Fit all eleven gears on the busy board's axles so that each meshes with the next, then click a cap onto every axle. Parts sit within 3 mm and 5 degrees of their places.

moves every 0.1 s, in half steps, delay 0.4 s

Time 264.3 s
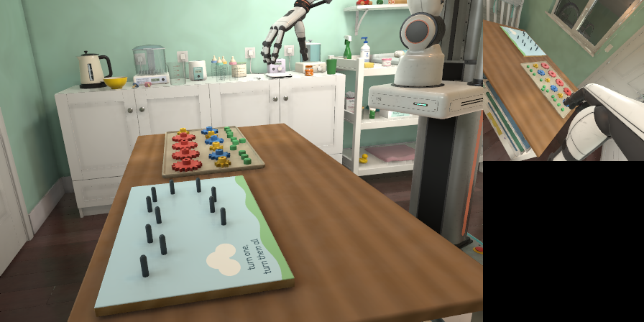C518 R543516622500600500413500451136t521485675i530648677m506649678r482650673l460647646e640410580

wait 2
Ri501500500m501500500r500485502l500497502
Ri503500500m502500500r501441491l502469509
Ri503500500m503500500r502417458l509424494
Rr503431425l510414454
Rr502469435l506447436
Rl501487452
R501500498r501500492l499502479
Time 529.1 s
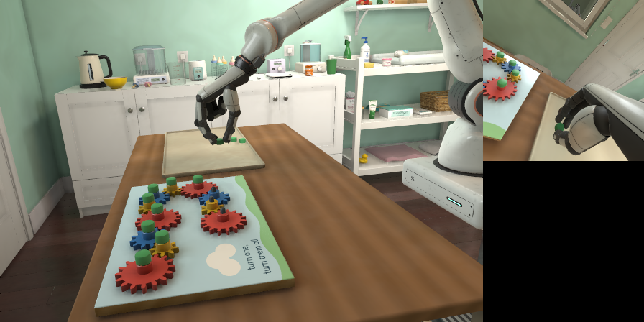C518 R478560491500600501400500504014t522547676i534582678m509582677r486560579l469560572e606458480

R501498390498486500500
R501498392498488500500
R501498394498488500500
R501498396496488500500
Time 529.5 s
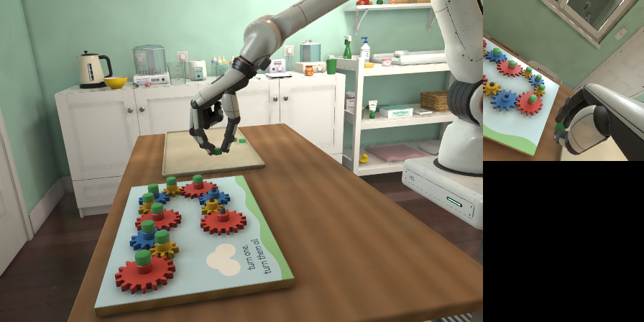C518 R478560467500600501400500493014t522547676i534582678m509582677r486560579l469560572e606458474

R502502406498490500500
R502508424498492502500
R502512448498494502500
R501516474
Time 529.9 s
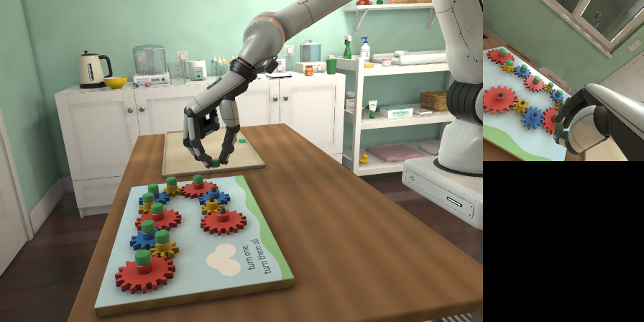C518 R477560444500600501401501484014t522547676i534582678m509582677r486560579l469560572e605459468

R502512490
R502504500
hold
R500498502498500500500
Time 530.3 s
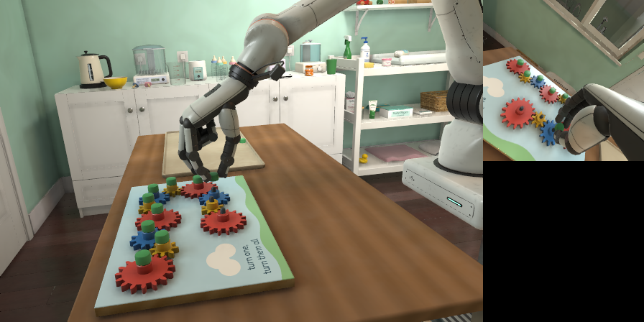C518 R477563431500600501402500480014t522547676i534582678m509582677r486560579l469560572e602460464

hold
hold
R502504506
R502512510
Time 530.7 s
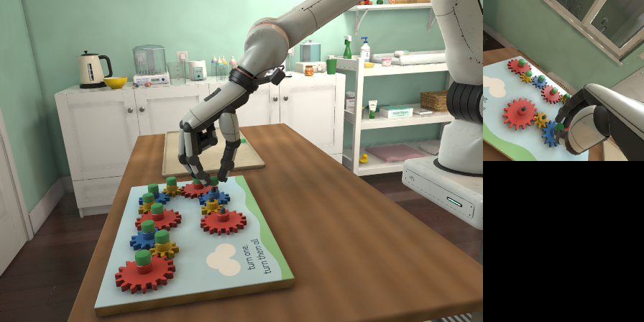C518 R477564431500600500402500480014t522547676i534582678m509582677r486560579l469560572e602461464

R502516508
R500514502
R500512500
R502514500
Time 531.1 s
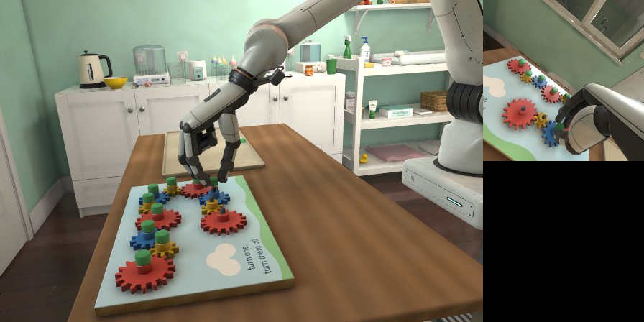C518 R477565432500600500402500480014t522547676i534582678m509582677r486560579l469560572e602461465

R502512502
R502512502
R504512502
Rm500497500r499502500
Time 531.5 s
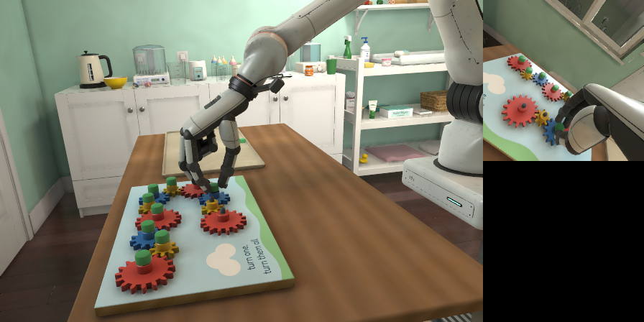C518 R477568432500600500402500480013t522547676i534582678m509582677r486560579l469560572e600461464

hold
hold
R502510502t502519495i497490497m499493497r500499501l501499501
Rt503531489i496484494m499487494
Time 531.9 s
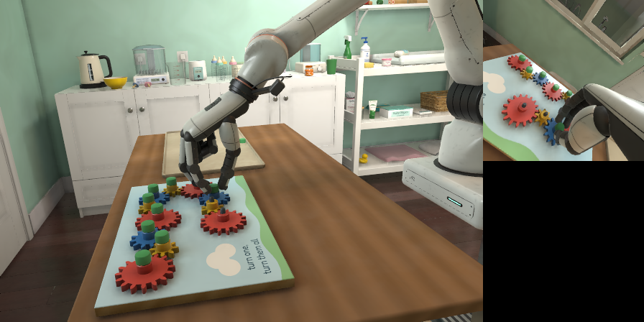C518 R477569432500600500402499480013t522547676i534582678m509581678r485561580l469559572e600461464

R502514502t504536486i496482493m499485493
R502518502t505537485r500501499
R502518502i497482493l500501499
Rt504537485i497483493m499485492
R502512502
R502504502
R500498502
